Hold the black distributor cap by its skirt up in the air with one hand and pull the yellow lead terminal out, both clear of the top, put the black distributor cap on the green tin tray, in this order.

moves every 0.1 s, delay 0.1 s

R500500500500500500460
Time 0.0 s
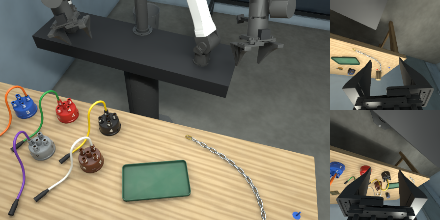C551 R427652448530592477595474519075 L571652422510589455598498519075

R501498498499498500460 L494502498500504500500
R502495495496496500463 L484504494500511501500
R503490491493492499500 L470509489500521502500
R504485487490489499500 L458513484501529504500
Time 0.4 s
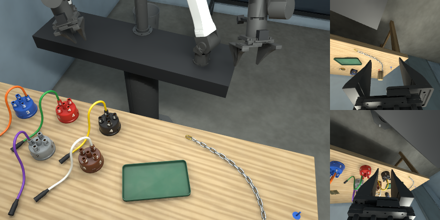C551 R428651448531592477594474522034 L569652420507588454599499513075

R507481484488487499500 L449515481501534504500
R508479482486485499500 L445515480500537504500
R510479481485484499500 L443516479500538505500
R510479480484483499500 L441517479500538505500
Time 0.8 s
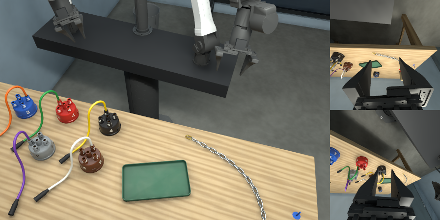C551 R429646443535589470590478538034 L552657414486588456596502474075

R510478480483483499500 L440516478499537505500
R510477480483483499500 L439516479499538506500
R510476480483484500500 L440516480499537506500
R511475481483484500500 L441516482499537506500
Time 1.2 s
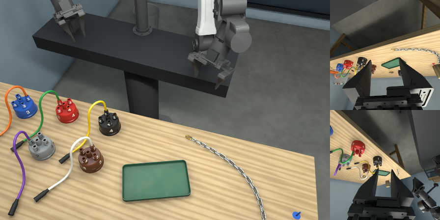C551 R431641437541583463581486557034 L532662406463586466576507435075

R511475481482484500500 L441514481498537507500
R511475481482484500500 L441512478497538508500
R510475481482484501500 L440511475496538509500
R510474482482484501500 L441511475496537509500
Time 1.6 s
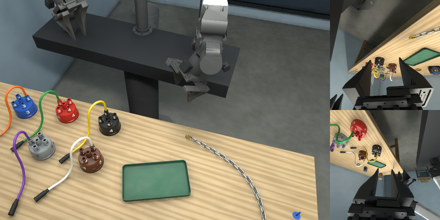C551 R434635431547576456569499572034 L513667400446583485541511409075

R511474482481485502500 L440512476496537510500
R511475483481485502500 L440513476497536510500
R511475483481485502500 L438513475497536511500
R510474483481486502500 L437513477499536512500
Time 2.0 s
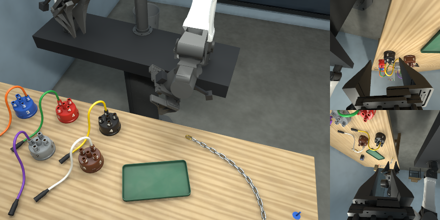C551 R436628425552569450556516581034 L493672392435576507499509400075

R511473483481486502500 L437512478499536512500
R510474484481487502500 L438513480500535512500
R509476485483488502500 L444512483501531511500
R508478487485490501500 L452512486502526510500
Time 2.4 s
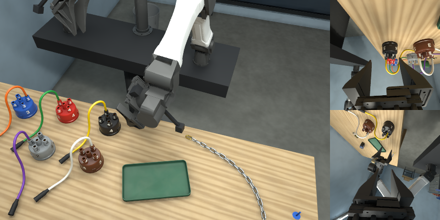C551 R439622420557561446543534584034 L473675383434568533458503409075

R507482491488493501500 L467509491502518507500
L481506496
hold
R503492499497498499500
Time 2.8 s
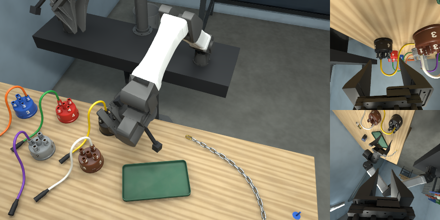C551 R440619417560557444537543582034 L463678380437563546441500419075

L497502501501501501500
hold
hold
L494507504501503501500
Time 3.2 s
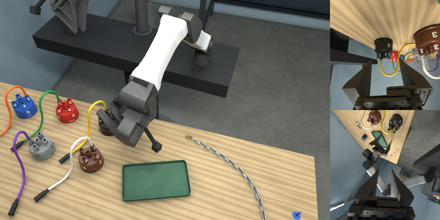C551 R440619417560557444536543583034 L463678380437563546440500420075

L490517510500506502500
L485526517500508502500
L482532522500509503500
L482533525501508502500
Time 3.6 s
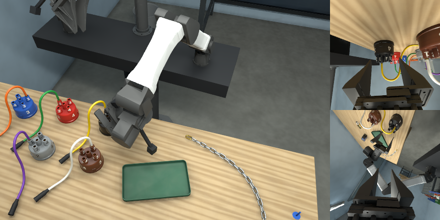C551 R440619417560557444536543583034 L459683383439562549435498424075

L482530525501507501500
L483524523
L483519521
L487515518502501500500
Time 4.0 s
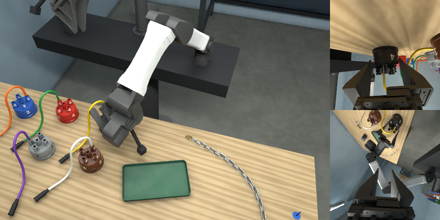C551 R440619417560557444536543583034 L453691389442562553430496428075

L492509514
L496504509
L498502506
hold
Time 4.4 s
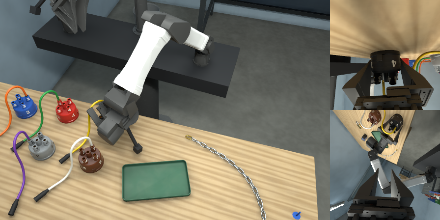C551 R440619417560557444536543583034 L450694393442562554430496429075

L499500504501500500460
L499500504501500500460
L499500504501500500460
L499500504502500500490
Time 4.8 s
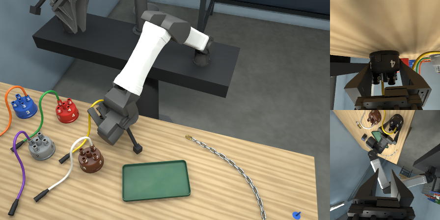C551 R440619417560557444536543583034 L450694393442562553430496429069

L499500504502500500490
L499500504501500500490
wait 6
R504494497 L499487503501499500500
R506496496 L498475500500497501500
R507498494 L494467494498492504500
R509501492 L488464487496486508500
R510505491 L485466484495483511500
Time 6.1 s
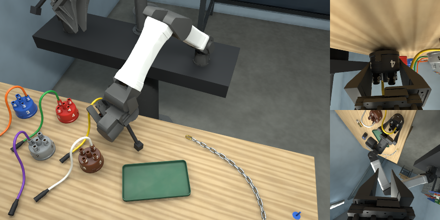C551 R441618416561555443536545582034 L450689391439562550434495425069

R511507490 L484468484496482514500
R511507489 L486468485497482515500
R511507489 L488467486497482516500
R511507489 L490462490498483518500
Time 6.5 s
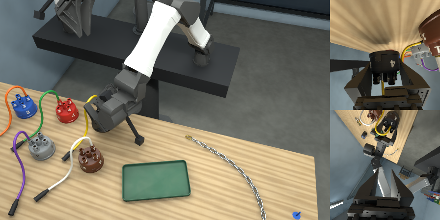C551 R444621414561555444535545582034 L446682386423556531453485413069

R510505489 L492458494498485520500
R510504489 L494453499499488521500
R510504489 L497449504499490522500
R510504489498501499500 L500445509500491523500
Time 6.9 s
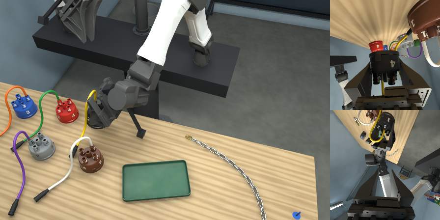C551 R447623411561556444535544582034 L444672383410540515475477406069

R510504489 L503443515500493524500
R510504490 L507441522500496525500
R509507491 L511441527499498525500
R508507492 L513446527498500522500
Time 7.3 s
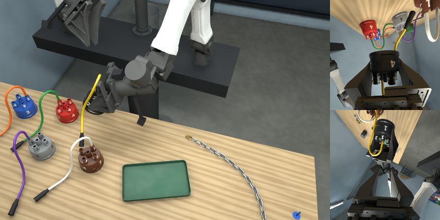C551 R450624408561554442536546581034 L445656388402517506491476403069

R507506493 L513455524498501517500
L509468516497501512500
R504500496 L505479509
hold
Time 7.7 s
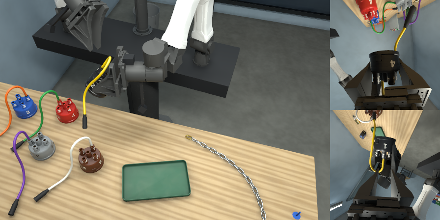C551 R451627407561555443536545582034 L449645395400500505496477403069

hold
hold
R509504489499500497492
R515510481498499494500
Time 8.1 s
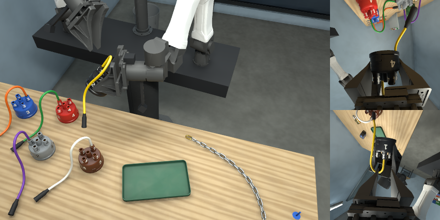C551 R451627407561555443536545582034 L449645395400500504496477403069

R520515477498499494500
R521518479499499495500
R518519483500499497500
R516518487
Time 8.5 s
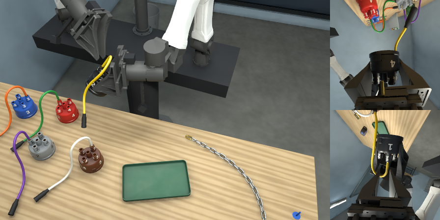C551 R457630399564549441539545580026 L449645395400500504496477403069

R512513492
R508507496501499499500
hold
R505499498500499499474
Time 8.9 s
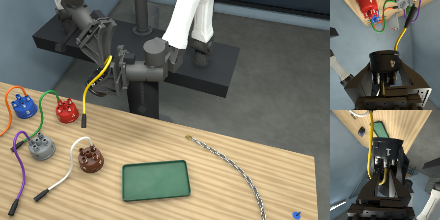C551 R459634397565550442538544581026 L449645395400500504496477403069

hold
hold
hold
hold
hold
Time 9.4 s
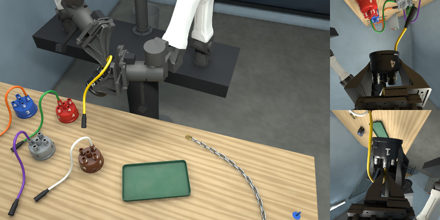C551 R459634397565550443538544581006 L449645395400500504496477403069

R512483498495497496500 L502497504499501501500
R520466498490494492500 L503506506503501498500
R527449500486490489500 L503515507506501496500
R533434502482488486500 L504523509509500494500
R534429502479491485500 L505526509512497494500
R533426501475495484500 L506528510515493494500
R532423500471500483500 L506530510518489493500
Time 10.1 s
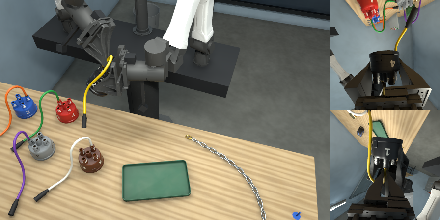C551 R460634398566549443539544581006 L449646396400500503497480402069

R530419499468503482500 L505532511519487493500
R528416499466506480500 L504532512520486493500
R528413499465506479500 L504534513520486492500
R527411499465505479500 L504535514520487491500
